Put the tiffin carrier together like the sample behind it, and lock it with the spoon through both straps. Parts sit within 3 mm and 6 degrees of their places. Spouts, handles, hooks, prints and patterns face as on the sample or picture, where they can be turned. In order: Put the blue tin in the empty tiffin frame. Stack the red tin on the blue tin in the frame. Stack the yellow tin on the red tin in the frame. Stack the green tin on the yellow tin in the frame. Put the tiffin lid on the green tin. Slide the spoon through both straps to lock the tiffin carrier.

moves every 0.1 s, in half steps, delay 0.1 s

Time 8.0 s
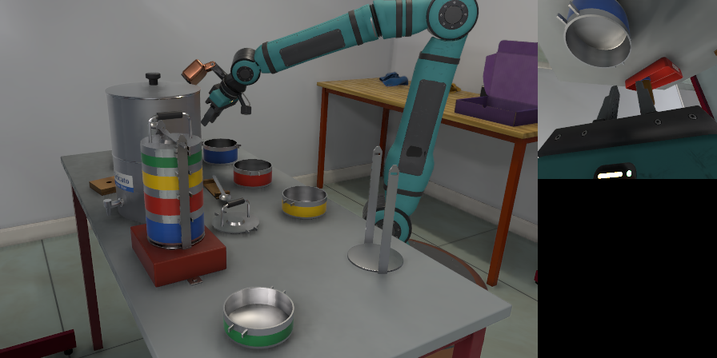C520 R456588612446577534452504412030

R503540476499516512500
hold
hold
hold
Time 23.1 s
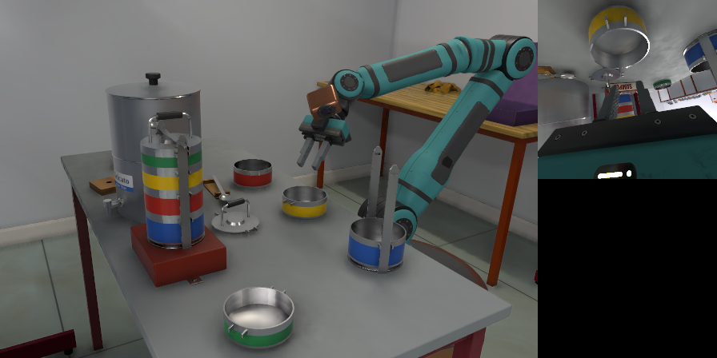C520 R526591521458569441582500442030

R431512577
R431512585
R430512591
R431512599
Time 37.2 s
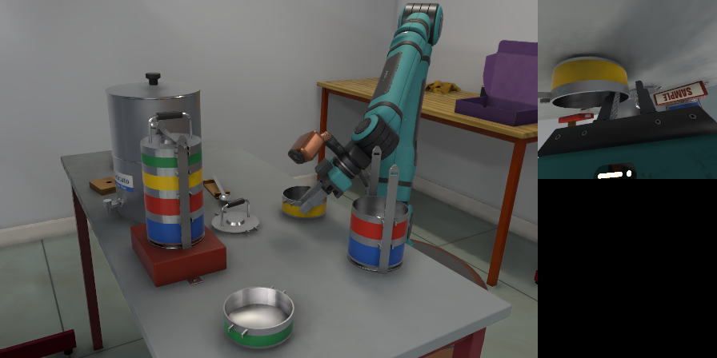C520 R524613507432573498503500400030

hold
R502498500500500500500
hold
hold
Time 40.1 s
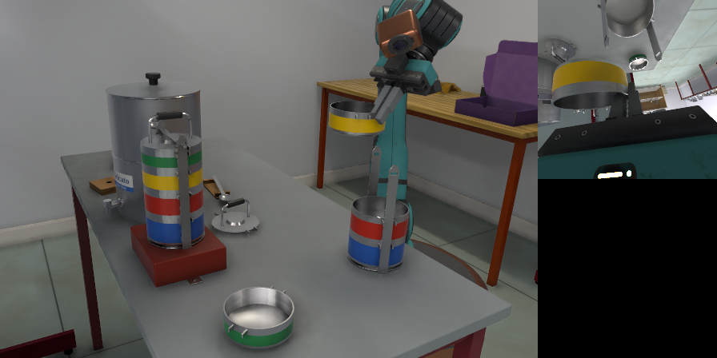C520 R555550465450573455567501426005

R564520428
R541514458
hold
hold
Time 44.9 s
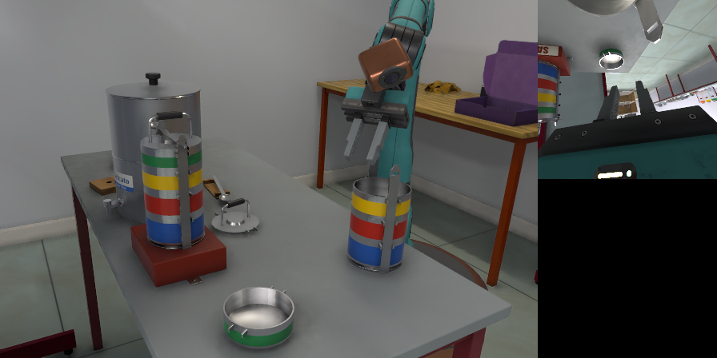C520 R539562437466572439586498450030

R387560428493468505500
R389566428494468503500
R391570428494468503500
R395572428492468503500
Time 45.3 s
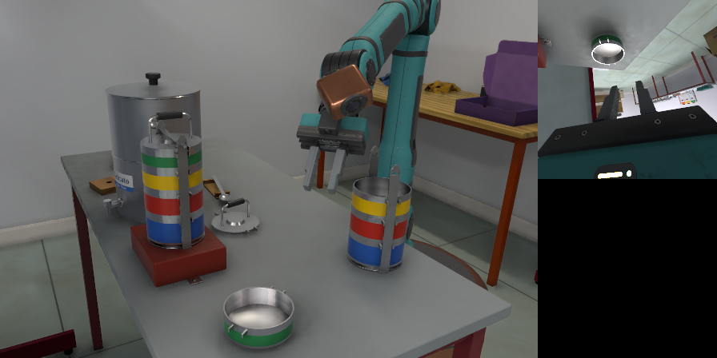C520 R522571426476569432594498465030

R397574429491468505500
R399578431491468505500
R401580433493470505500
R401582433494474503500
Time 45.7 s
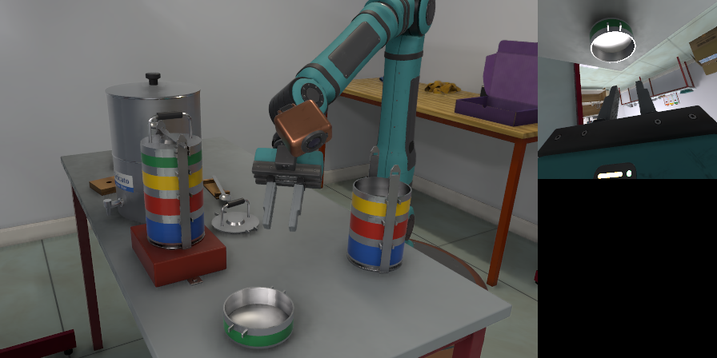C520 R506583415487566426598499482030

R404584435
R415580445
R434568457
R457548473
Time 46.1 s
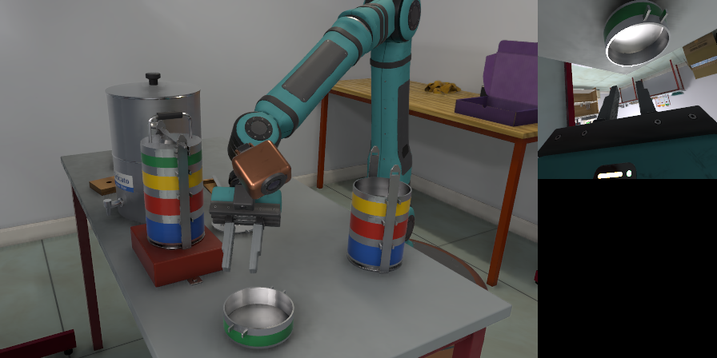C520 R491596405493565424600500491030

hold
R490510495
hold
hold
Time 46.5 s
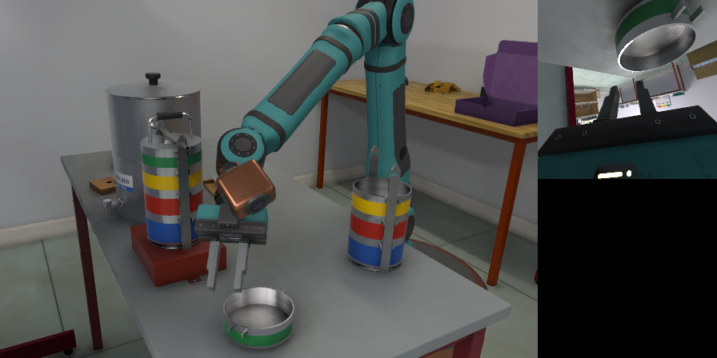C520 R487601402493564424600500491030

hold
R500516504
R499534508500502500500
R499556508
R499566506
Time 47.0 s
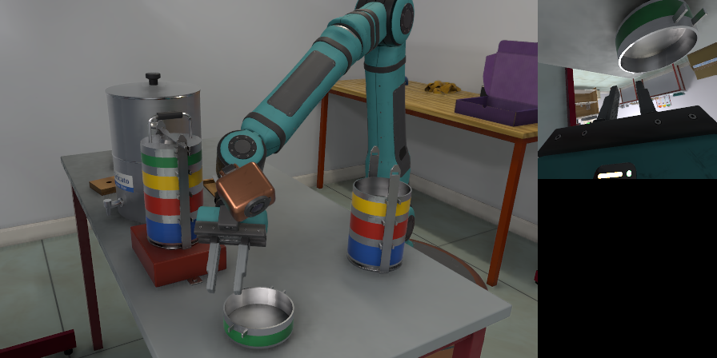C520 R487603402493564424600500491030

R500562504
R500548504
R500528504
hold
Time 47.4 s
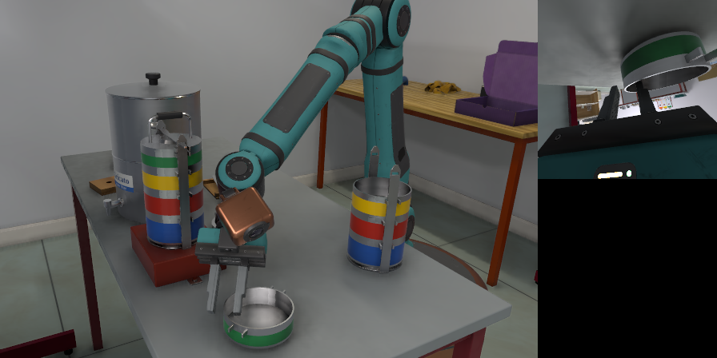C520 R487613403493564424599500490030

hold
R502498502500500502470
hold
hold
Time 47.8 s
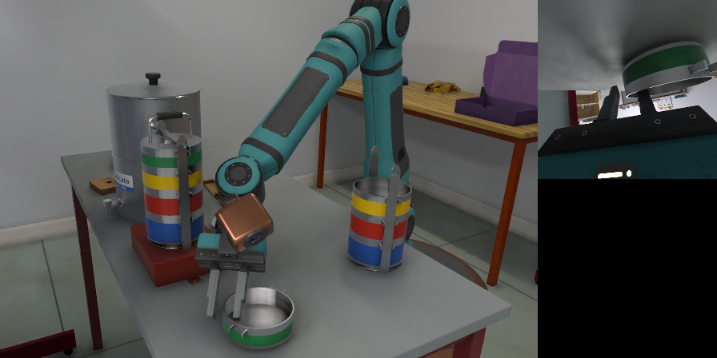C520 R487615403492564424599500490025

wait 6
R500496502
hold
hold
R500480502
R504460504
R514432516
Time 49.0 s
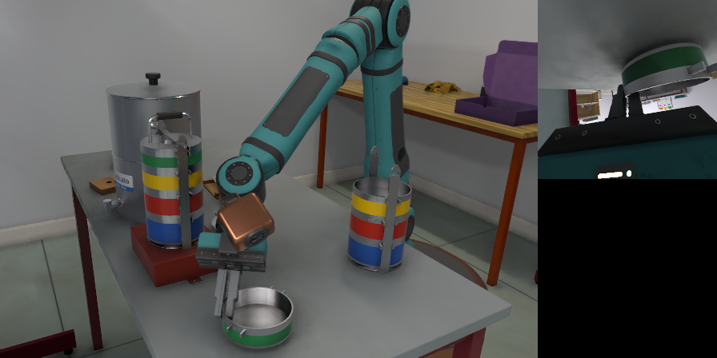C520 R487614403492564424599501490006

R529410529
R543394545500494498500
R554388556500488498500
R563386567500478498500
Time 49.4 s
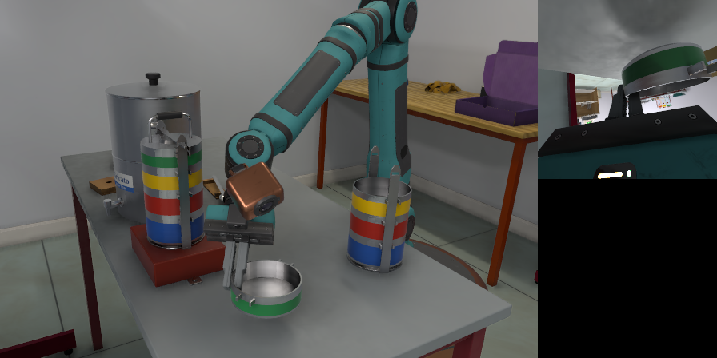C520 R491601407493564424600501491006

R569388572500470500500
R572390578500464500500
R572392580500462500500
R571394584500462500500
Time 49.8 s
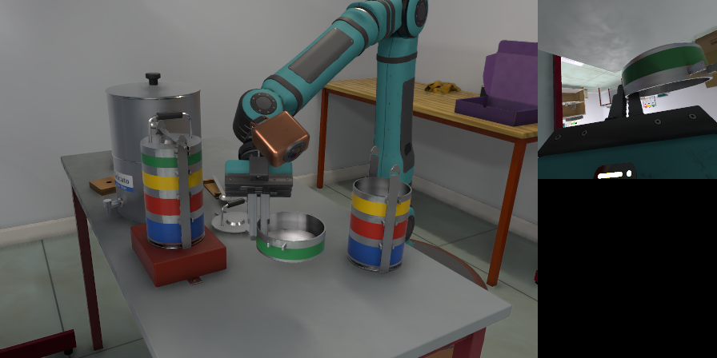C520 R501584418504564424600501506006

R573398586500462498500
R579402587500460498500
R583406589500460498500
R591414590500460500500
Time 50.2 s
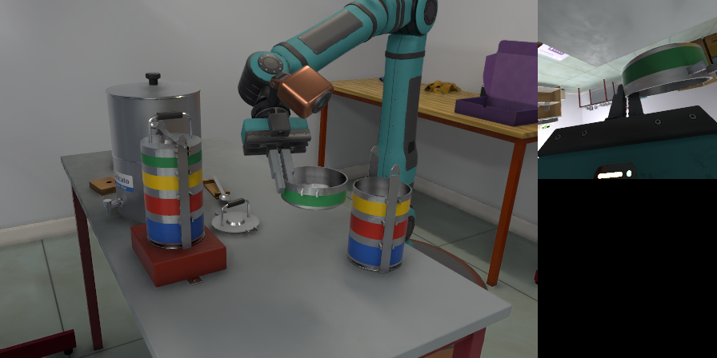C520 R512569430519564426597501525006

R599422589500462500500
R608434584500466500500
R616448579500472498500
R624466568
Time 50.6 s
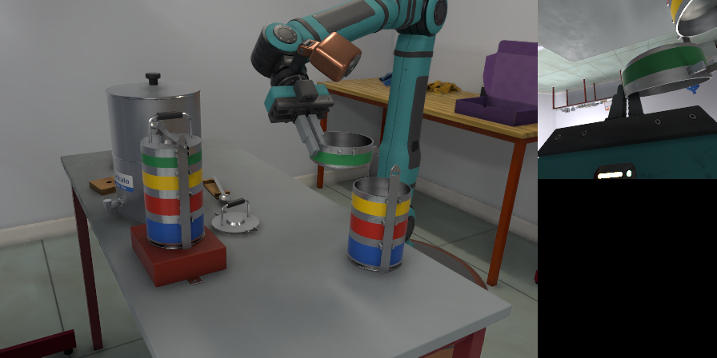C520 R527558443532565431590501543006

R625480558
R606494542
R579504529
R549508515
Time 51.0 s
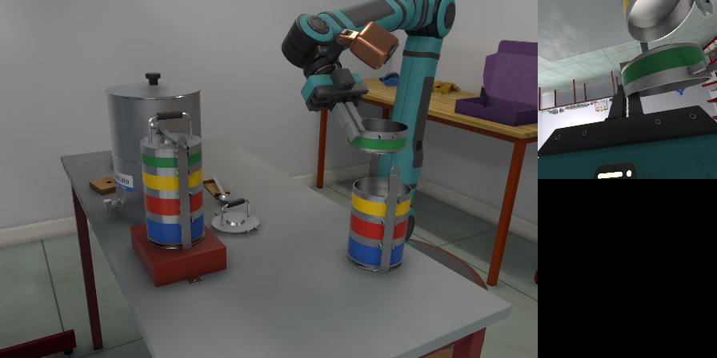C520 R545555452536564433588501548006

hold
hold
hold
hold
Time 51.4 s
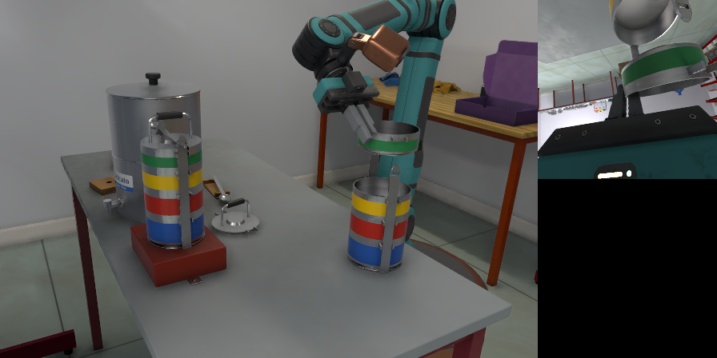C520 R549556453537564433587500549006

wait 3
R500508502
R500522502500498500500
R500544502
R500558502
R500562502
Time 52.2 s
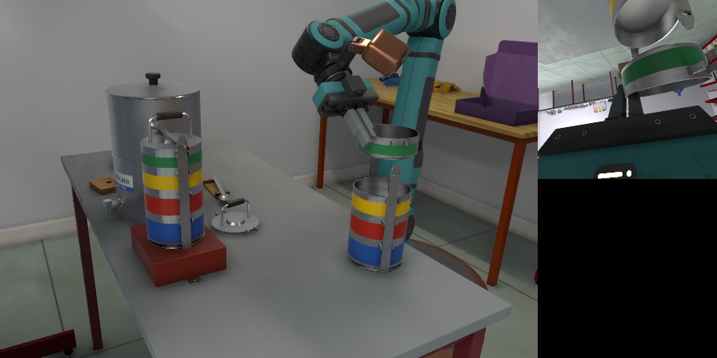C520 R549559453537564433587500549006

R500558502
R500556502
R502556502
R502548502
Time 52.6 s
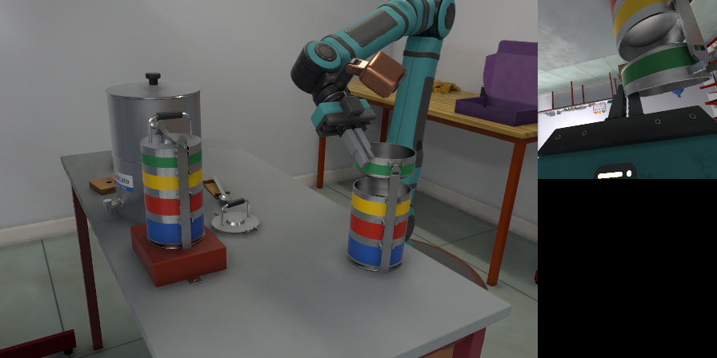C520 R549568453538564433587500549006

R502540502
R500526502
R502518502
R502510502
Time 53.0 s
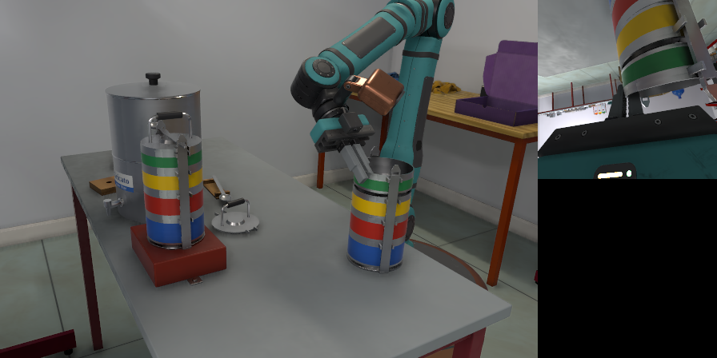C520 R549575453538564433587500549006

hold
hold
R502500502500500500524
hold
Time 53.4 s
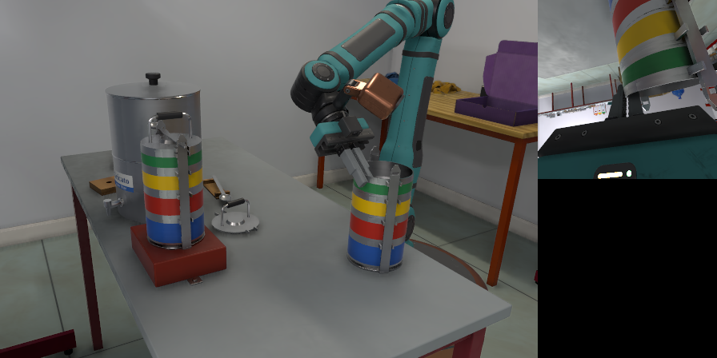C520 R549577453538564433587500549006

hold
hold
R500494500
R500474500
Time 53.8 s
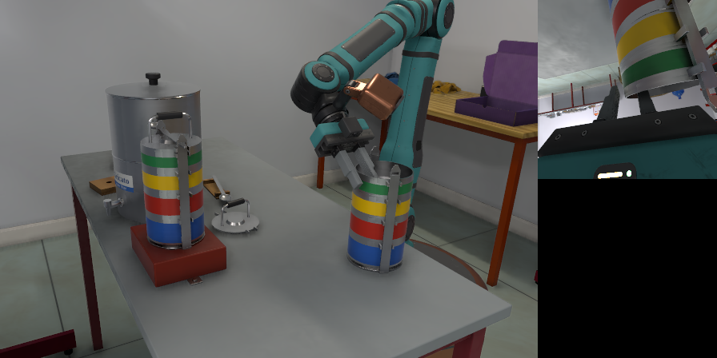C520 R549577453538564434587500549030

R498452502500502500510
R489432509500506500500
R474428519500512500500
R450442531500524500500
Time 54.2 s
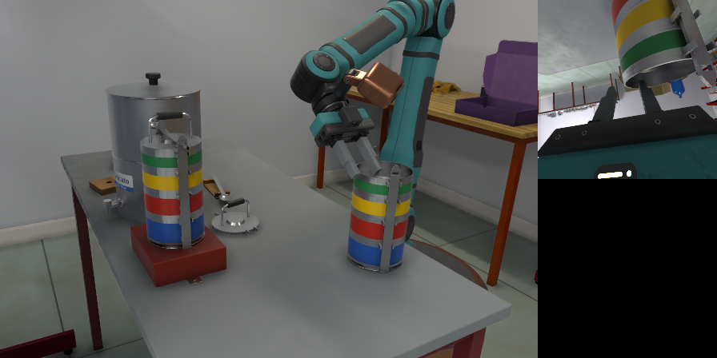C520 R548571453537565433588500548040

R429464543502536500500
R416490549502546500500
R412508555502552500500
R411524557502554500500
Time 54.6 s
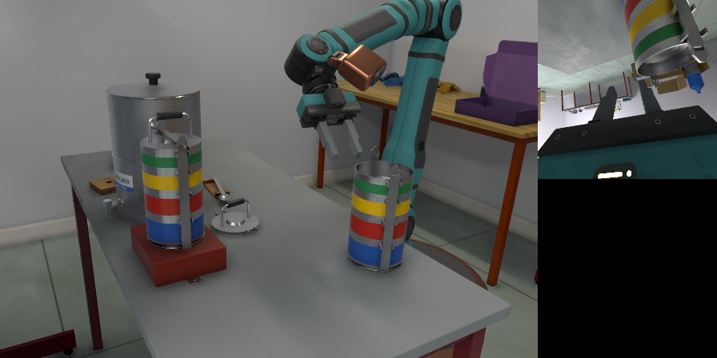C520 R538565459525565428595499532040

R411532557504556500500
R413538557504556500500
R413542559504556500500
R415546559504556502500
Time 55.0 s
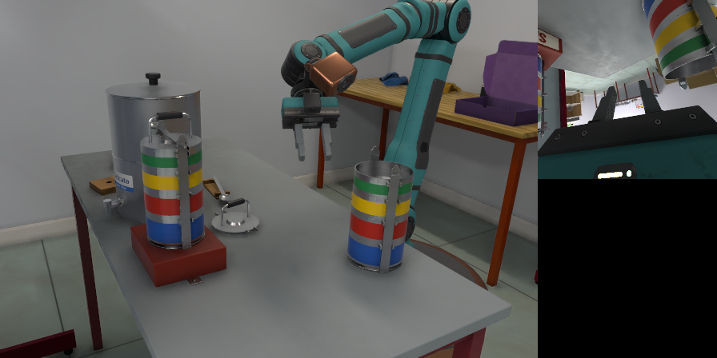C520 R524570468504566425600498504040

R415548559504554502500
R417550560504554502500
R417550560504554500500
R417552560504556500500
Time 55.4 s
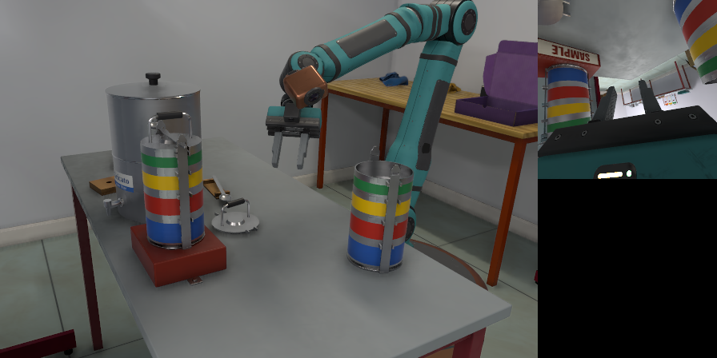C520 R511577476483567428597499476040

R419550562504556500500
R419552562504556500500
R419550562504556502500
R419552562504554502500
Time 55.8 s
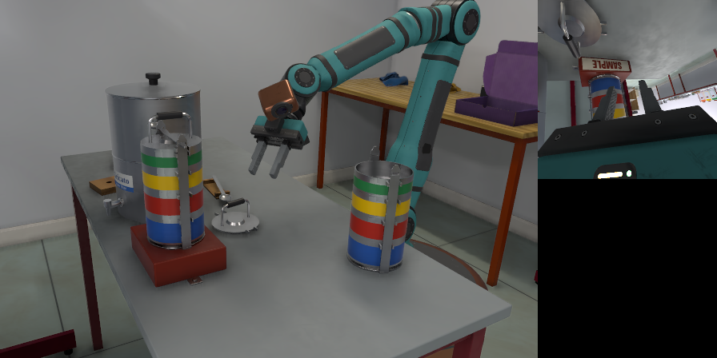C520 R499585485464569437586499449040

R419550562502552502500
R430546555502540500500
R443542544502528500500
R465530528
